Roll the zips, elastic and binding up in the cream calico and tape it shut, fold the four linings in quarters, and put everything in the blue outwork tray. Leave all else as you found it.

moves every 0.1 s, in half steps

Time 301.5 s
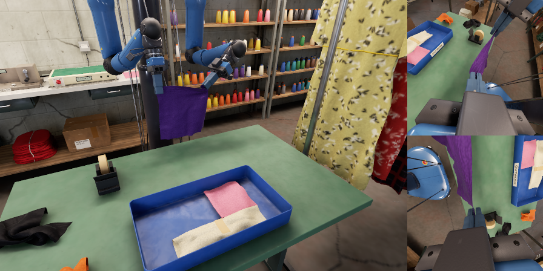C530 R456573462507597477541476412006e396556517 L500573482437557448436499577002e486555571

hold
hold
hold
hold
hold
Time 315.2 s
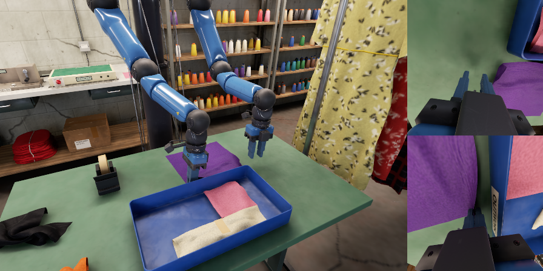C530 R489636401488598484544490411006e444552466 L550629434495600495406493468029e519564509

hold
hold
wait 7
L486488492501494498497
L472480481501488496495
L465480477501486496500
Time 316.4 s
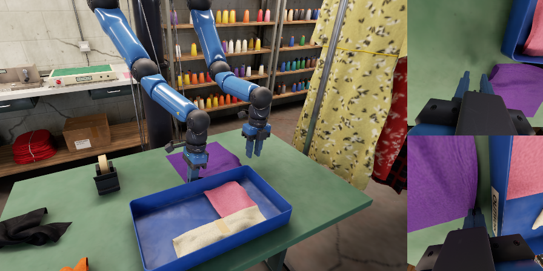C530 R489636401488598484544490411006e444552466 L546626431497600495408495462024e518563508

L463486478503488497496
L461494478503492497500
L459500475504498499500
L457502475504500499500
L457502475504500499500
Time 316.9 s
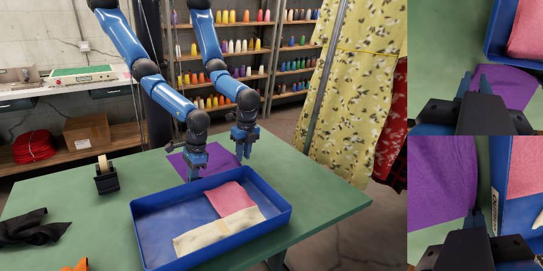C530 R489636401488598484544490411006e444552466 L535626424499600499409499458023e513560502

L461504478502500499500
L468506482502500499500
L477510487
L484516491
L490524493
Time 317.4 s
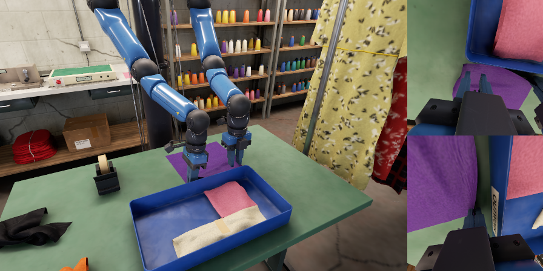C530 R489636401488598484544490411006e444552466 L528629420500600500409500458023e510555497

L492528493
L493528496
L495526496
L500522500
L507516504
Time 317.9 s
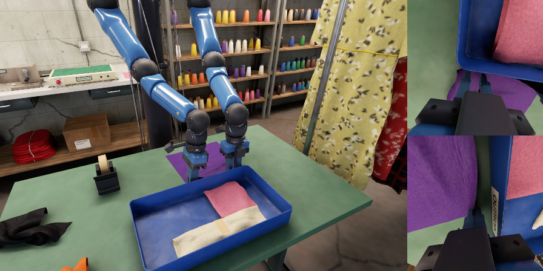C530 R489636401488598484544490411006e444552466 L527636419500600500409500458023e510551493

L512512508
L516508509
L518504510
L520502510
L524500511
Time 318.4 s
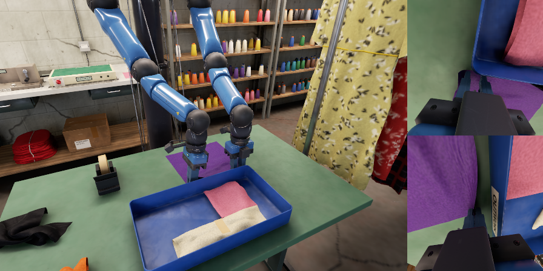C530 R489636401488598484544490411006e444552466 L532638422500600500409500458023e512552494

L528498512
L531498514500500500497
L531500516
L533500516
L533500516
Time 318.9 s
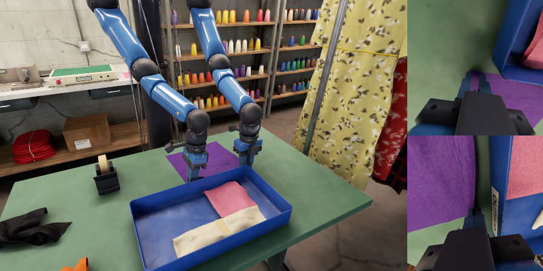C530 R489636401488598484544490411006e444552466 L541638426500600500409500458020e516554497

L533500516
L531498514
L528498512
L525500514500500500503
L522500511
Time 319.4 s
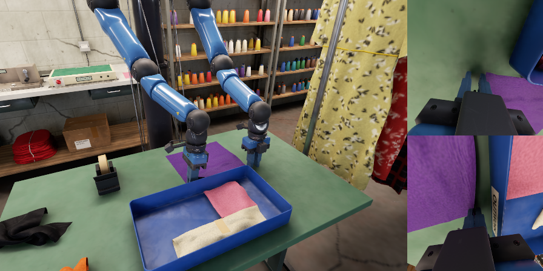C530 R489636401488598484544490411006e444552466 L549638430499600500409499458020e520555500

L517498507501500498504
L512494508499506498500
L508488509498510499500
L505478512498512499500
L502470513496512499504
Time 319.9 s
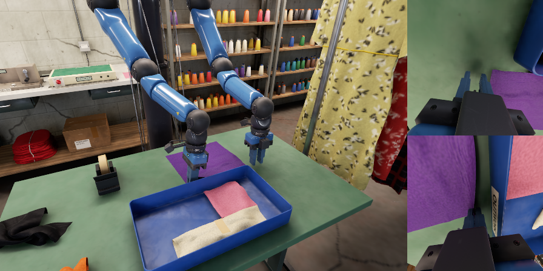C530 R489636401488598484544490411006e444552466 L551635432501600499406500465028e520559504

L500466515497512497500
L498468512499510498500
L498480508500506500500
hold
hold
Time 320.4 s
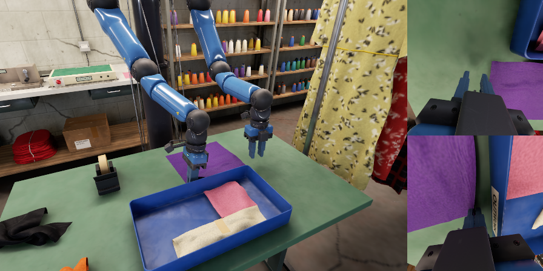C530 R489636401488598484544490411006e444552466 L551629434501600497404500471028e518564509

hold
hold
hold
R500500500501500498510 L489496501500512500500
R500500500501500496507 L480494502500524500500
R500500500499500496500 L476494503501528498500
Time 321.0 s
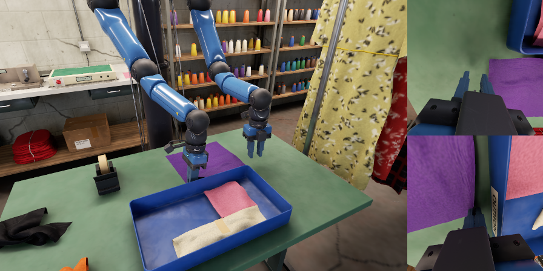C530 R489636400490598484544490411011e443553466 L549629434501600497402500479028e517564509

R500502500499500496508 L474494503501528498503
R500502500 L475494505500528500500
R501500498499500498506 L477494506500528500500
R502500494499500496500 L476496503500528500500
R502502492500500494500 L476496503501528498500
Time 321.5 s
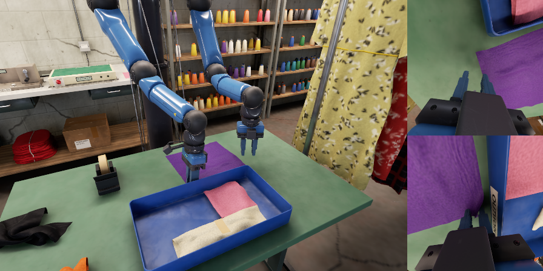C530 R489637400493598483543488411019e442554466 L543627435501600497400501506031e513567512

R505500491498500493500 L478496504501528498500
R505502491497500495497 L479498506500528500500
R503500490497498495496 L479498506500528500500
R502498492498498493503 L479498506502528501500
R501492498 L482498505502526501500
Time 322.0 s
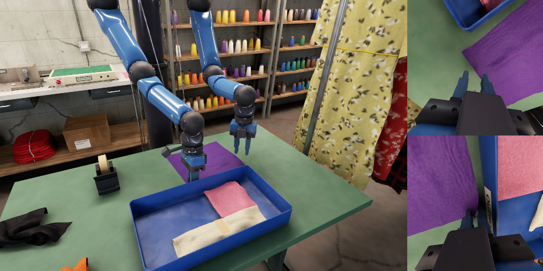C530 R490637397499598481543484411015e440555466 L537627437501600497406502533031e510569514

R501482502501500496506 L482500505500524500500
R501470504501498496500 L479500506500522500500
R498464506 L479500506502522501500
R498468508501498498500 L481500507502524501500
R500476508501498498504 L483500507500524500503
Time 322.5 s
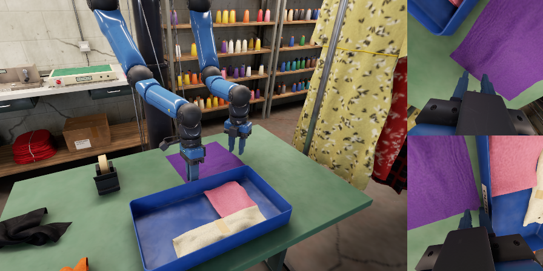C530 R490629399502598482544483412021e437560469 L531627438500600498415501553031e508571516

R499488510504498499500 L484502506500522500500
R498494514506498500500 L481502507502522501500
R496498520506498500500 L481502507502524501500
R496500528508498500505 L483502507502524501500
R496500534508498500500 L485502508501522498500
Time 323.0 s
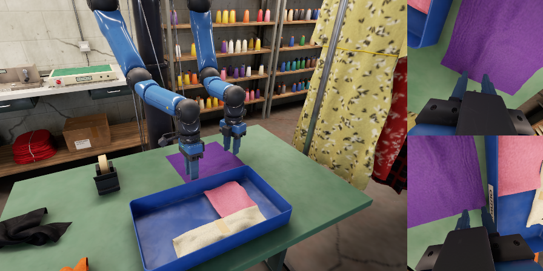C530 R489628403503599487546488412030e436562471 L527627440500600499430500571034e506572518

R495500538506498500500 L485504508500522500500
R494500542506498502500 L483504507502522501500
R493500546508498502505 L484504506502524501500
R493500550508496500500 L486504506500524500500
R494500548506496500500 L488504507500520500500
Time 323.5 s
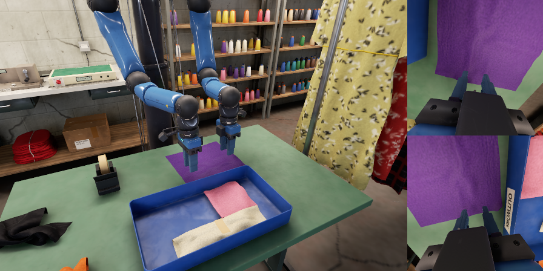C530 R488628415502600494548494412035e432568478 L523629442500600500447500585034e504574520

R497500532 L492502506500512500500
hold
R500498500
hold
R500502500 L500502500
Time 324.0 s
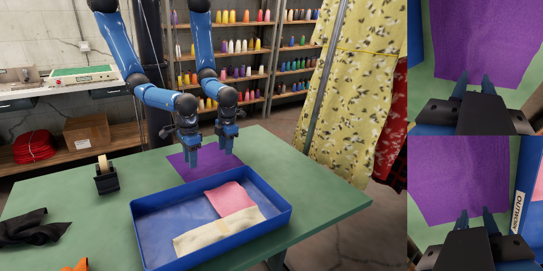C530 R487628419502600495549495413035e431570480 L522629442500600500452500587034e504574520

R498512514502502501500 L496510505
R498522529504502501500 L491520510
R497526532504500501500 L489522509500502500500
R498524529504500501500 L491520508
R498522520506500502500 L494518507
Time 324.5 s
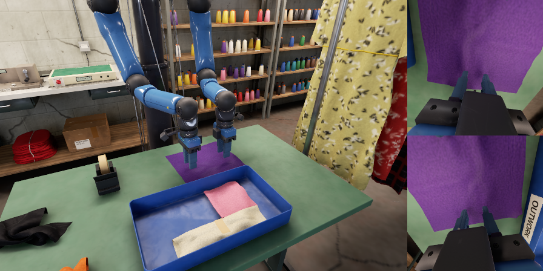C530 R487633425501600498548498412035e430572483 L520634444500600500452500588034e503575522

R498520514 L496518505
R500516508502500501500 L497516503
R498514506 L499514502
R499512504 L499512502
R499510502 L499510502
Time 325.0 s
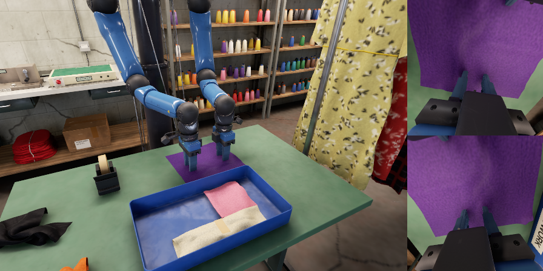C530 R486638428500600500548500412035e429572484 L519638445500600500452500588034e503576523

hold
R498502499500500500497
R498502499502500501490
R500502500502500501490
R500502500499500502497
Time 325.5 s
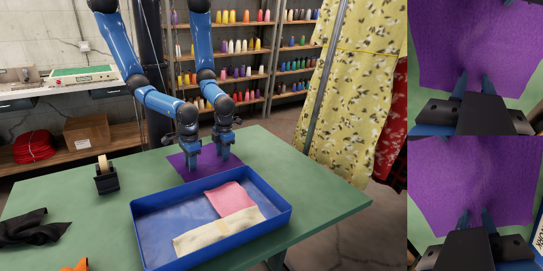C530 R486638428500600501548500412025e430572483 L519638445500600500452500588034e502576523

R499502502499500502510
hold
hold
hold
hold
R498502499500500500495 L500504500502500501495
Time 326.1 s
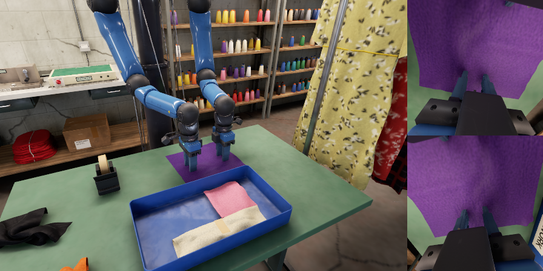C530 R486638428500600500548500412035e430572484 L519638445500600500452500588034e502576523

hold
L500504500500500500495
L500504500500500500495
hold
R500502500500500500495 L499502502500500500495
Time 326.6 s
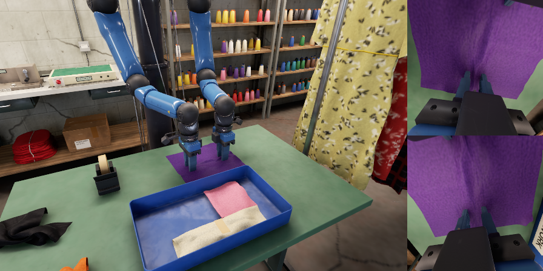C530 R486638428500600500548500412030e430572484 L519638445500600500452500588024e503575523

hold
R500502500502500501495 L500504500500500500495
hold
R500502500500500500495 L500502500502500501495
hold
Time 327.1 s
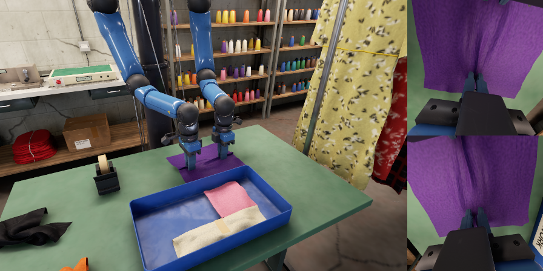C530 R486638428500600500548500412015e430572484 L519638445500600500452500588009e503576523

R500502500500500500495 L500504500500500500497
hold
R500502500500500500497 L499502502500500500497
hold
R500502500500500500497
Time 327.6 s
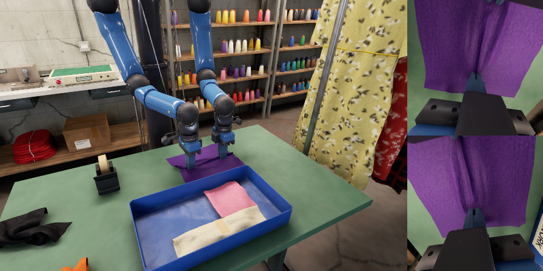C530 R486638428500600500548500412004e430572484 L519638445500600500452500588002e502576523

L502504501500500500504
hold
hold
hold
R498502499502500501504
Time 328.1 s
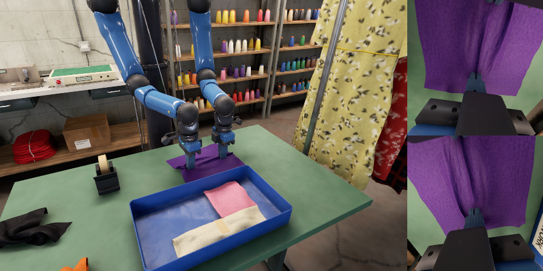C530 R486638428500600500548500412002e430572484 L519638445500600500452500588002e503576523

hold
hold
R498494499 L500494500
R498484499498502499500 L502484501
R500476500 L502474499498502499500
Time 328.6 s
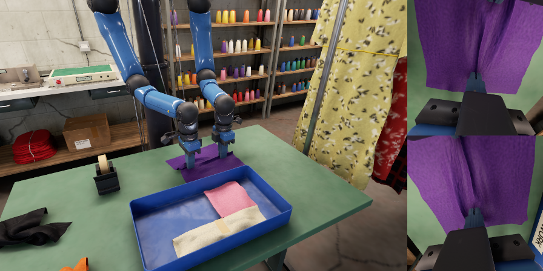C530 R486637428500600500547500412002e429572484 L519637445500600500452500588002e502576523

R500472500 L500472500
R500472500498500499500 L500472500
R501472498 L501472498499500498500
R501470498496502499500 L501470496497502497500
R501468496492502498500 L502470494495502496500
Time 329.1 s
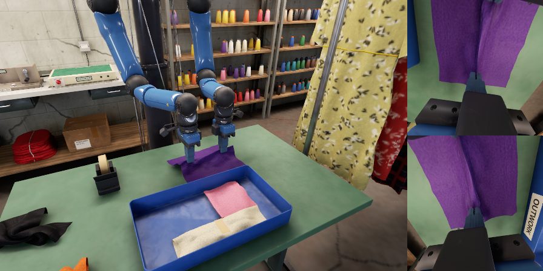C530 R486629427501600498547498412002e428573485 L519629444501600498454503589002e502576524

R499468496492500498500 L500468492492500498500
R498466493493500496500 L498464491492500498500
R498464491493502496500 L498464491493502496500
R497464489492502498500 L500464487493502496500
R498466487492502498500 L500466485493500496500
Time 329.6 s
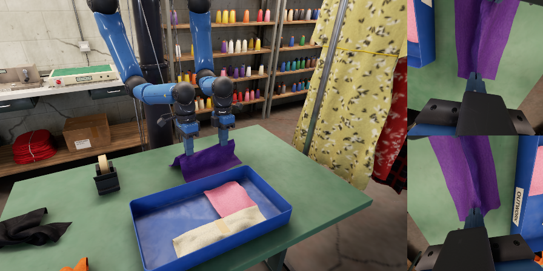C530 R486619425504599491546490412002e427574486 L519620442504599491455510589002e502576524

R498466485493502496500 L500466485493500496500
R499466481495502496500 L499466481492502498500
R499466477494502498500 L499464475492504498500
R500464471492502498500 L501466469495504496500
R501466469493502496500 L502468465495502496500
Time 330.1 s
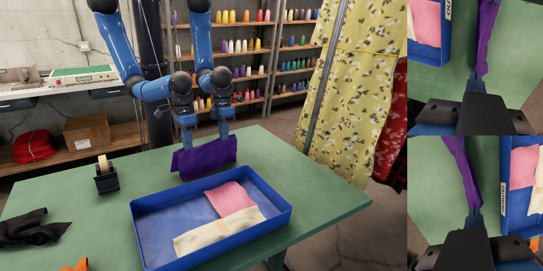C530 R486610420507599484543483412002e428573484 L519610436507599484457517589002e502574520

R502474467493504496500 L502474465493502496500
R502482467493504496500 L504482466493504496500
R502490471 L503490470495502496500
R502498473496500499500 L502496471496500499500
R504500474496500499500 L504500474496500499500
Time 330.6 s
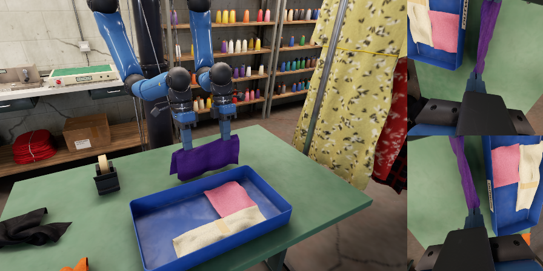C530 R486606411510597479541477412002e429571480 L520606426510597479459523588002e502571514

R504500474 L503500476
R503502476498500499500 L503500476498500499500
R503502476496500499500 L505502476498500499500
R505502476 L505504476496500499500
R504504478498500499500 L504504480
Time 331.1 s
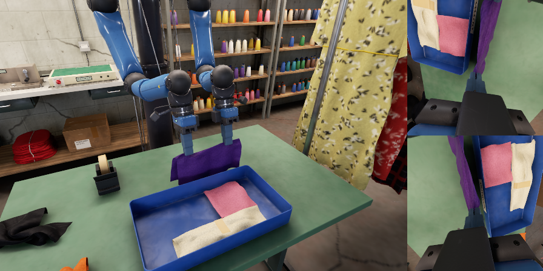C530 R487606404510597477541475412002e431568477 L521607420510597477459525588002e503568510

L503502489
R501500496
hold
R499498502
hold
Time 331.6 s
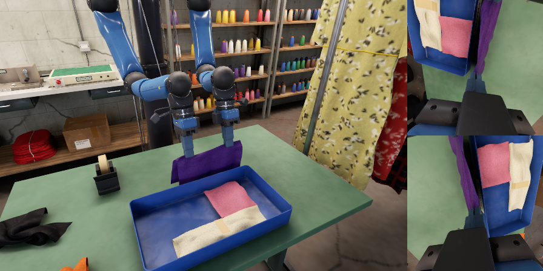C530 R488607402511597477541475412002e431567476 L522607418510597477459525588002e503567509

hold
hold
hold
hold
hold
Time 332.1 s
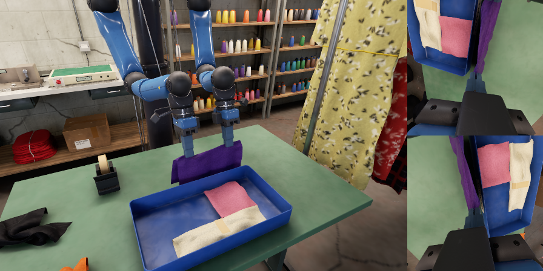C530 R488607402511597477541475412002e431567476 L522607418510597477459525588002e503567509

R495506511498500499500 L495506511499500498500
R489514522496500499500 L489514524497500497500
R487518529495500496500 L485518529495500496500
R486518531495500496500 L486518531494500498500
R484522533494500498500 L486520531494500498500
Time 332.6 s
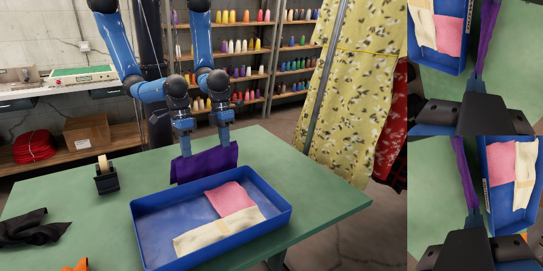C530 R485611408513596474540471413002e426572482 L519611424512596474460529587002e501572516

R484524533492500498500 L484524533493500496500
R484526533493500496500 L484526533493500496500
R484526533491500495500 L483526535492500498500
R486526533491500495500 L485528535491500495500
R485528535489500495500 L486530533489500495500
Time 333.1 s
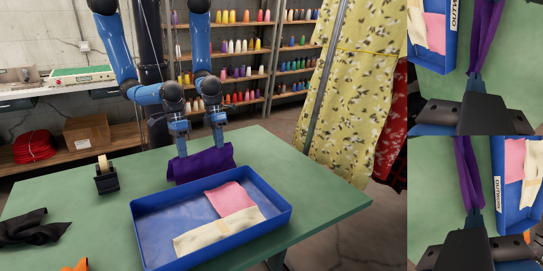C530 R481618417516593467539463416002e418579494 L515618433516593467461537584002e497579531

R484530533489500495500 L486530531489500495500
R484530531489500497500 L486528531489500495500
R487530529489500497500 L484528531489500495500
R487528529489500495500 L485528529489500495500
R488526528489500495500 L488526528489500495500
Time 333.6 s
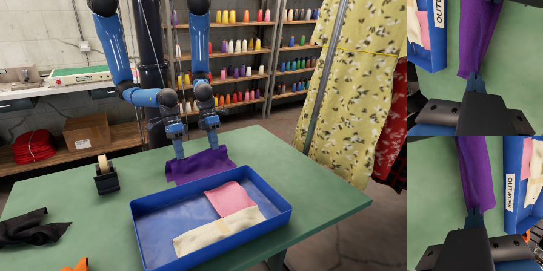C530 R477626426520588457537453420002e408583506 L511626441520588457463547580002e495583546

R488524528489500495500 L488526528489500497500
R488524526489500495500 L488524526489500497500
R489524524489500495500 L489522524489500495500
R489520524489500495500 L491522522489500495500
R489518522491500495500 L489520522489500495500
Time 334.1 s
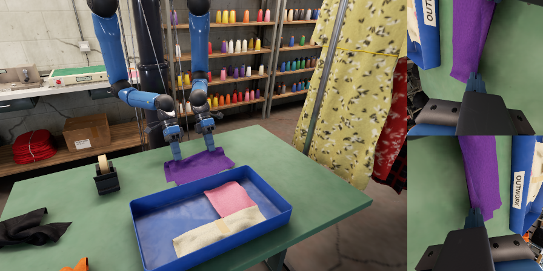C530 R474632433524582448535443426002e398585515 L508633448524582448465557574002e494585559

R490516518491500495500 L492516520491500495500
R493512515491500495500 L493512515491500495500
R495508511490500497500 L495508511493500496500
R495506509494500498500 L497504510494500498500
hold
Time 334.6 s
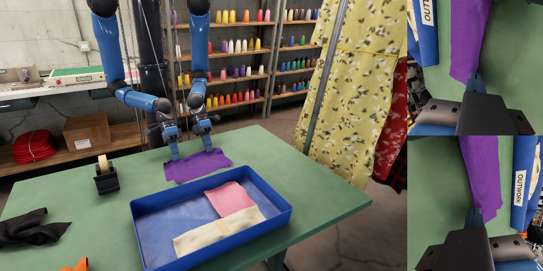C530 R472636437527577442533436430002e393585519 L506636452527577442468564570002e495585566

L499500502
hold
hold
R500498500500500500510 L501498498500500500510
R501496498502500501500 L501496498502500501500
R501494498 L501496498
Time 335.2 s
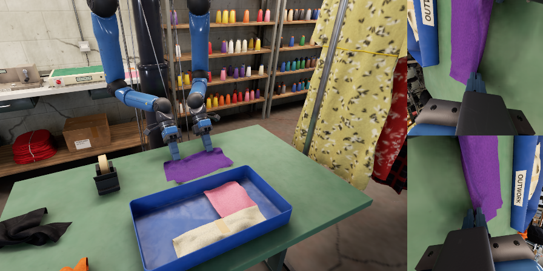C530 R472635436527577443533437430012e393585519 L506635452527577442467563570005e495585566

R501494498502500501509 L501496498502500501516
L501494498502500501500
R500496500502500501506 L501494498502500501506
R500496500 L500496500502500501500
R500496500503500503500 L499496502504500501500
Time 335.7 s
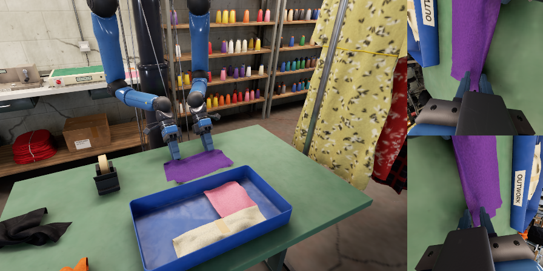C530 R472634436526579444533438429024e394585519 L506634452526579444467562571024e494585565

R498496506507500504500 L498498508507500504500
R496496513509500505500 L494498513509500505500
R492498520511500505500 L490498518511500505500
R489500524511500505503 L489498522511500505503
R489500522511500505500 L491498522511500503500
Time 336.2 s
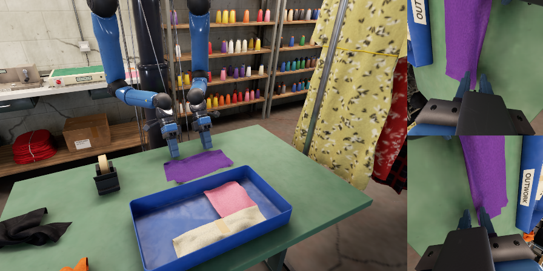C530 R470634441522585452536447423024e394585519 L504634456522585452464553577024e494585565

R493496515511500505504 L493498517511500503500
R495492509515500507500 L495494509515500507500
R496490505520500508500 L498490506520500510500
R499486502522500509500 L499484502522500511500
R500478500520500510500 L498478501520500510503
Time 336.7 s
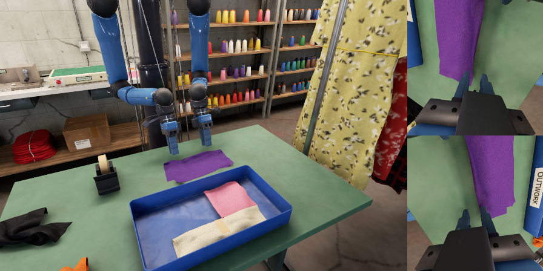C530 R469631443516593467539463416028e398585515 L503631458515593466461537584030e494585559

R499474502520500510500 L499474502520500508500
R499472502518500510503 L500474500520500508500
R500482500513500506500 L500482500513500506500
hold
hold
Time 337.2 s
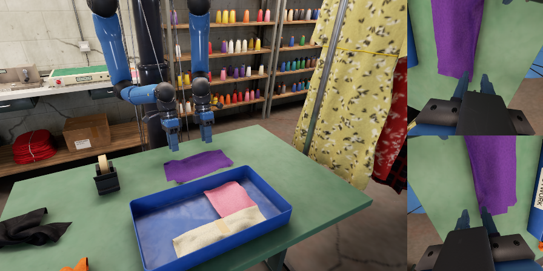C530 R469626443511597477541475412031e404584509 L503627459511597477459525588030e495584551

hold
hold
hold
R508500481506500502500 L508502481506498502503
R514502467509498505504 L517502465511498505505
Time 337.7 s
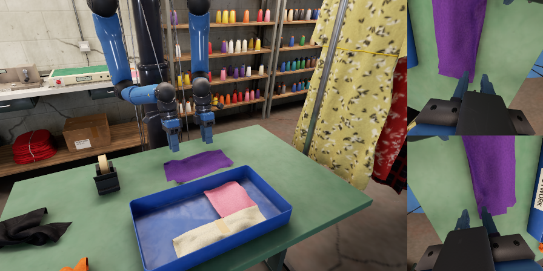C530 R470626441510597480542477412031e406584508 L504627456510597480458523588030e495584548

R518504462513498506500 L518504462512498508500
R517506463513498506507 L517506465513498506500
R514506467511498505500 L514504467511498505503
R511504472510498507500 L513504471511498505505
R510504474512498508500 L511506476511498505500
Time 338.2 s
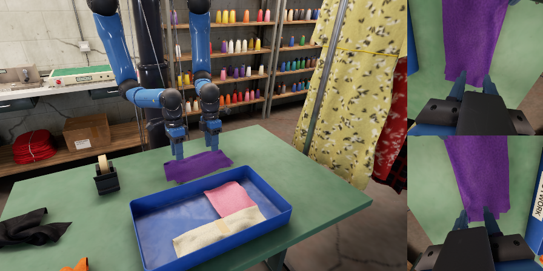C530 R474628431504600491544490411038e416580496 L508628447504600491456510589040e497580532

R511506476513498506500 L509506478511498505500
R511512476510498503500 L509510476509498505500
R509514476504498501503 L509514476505498504500
R507516477503498503500 L509516478504498501500
R506518481 L508518481504498501500
